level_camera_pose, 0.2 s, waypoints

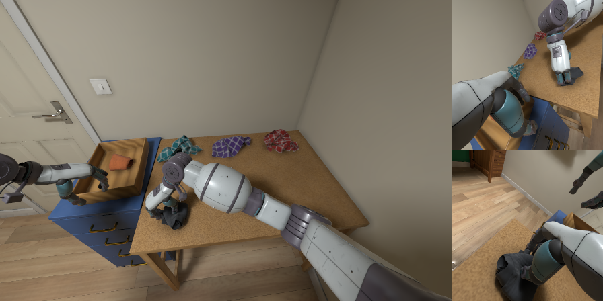R -243 659 358, 12 99 3, -96 12 -25, 27, tips 21 33 153, 30 81 155, 6 81 155. L -477 514 353, 0 100 0, -56 0 -83, 50, tips 22 -23 153, 30 -93 155, 6 -93 155. Base. Head -6 41. Camera 1506, 0 66 75, 100 0 0
R439665339512599503404512475027t500500500i500500500m500500500 L381629338500600500444500417050t500500500i500500500m500500500 B500500500 E500500

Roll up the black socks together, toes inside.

R439665339501600501403501475032t500496500i500502500m500502500
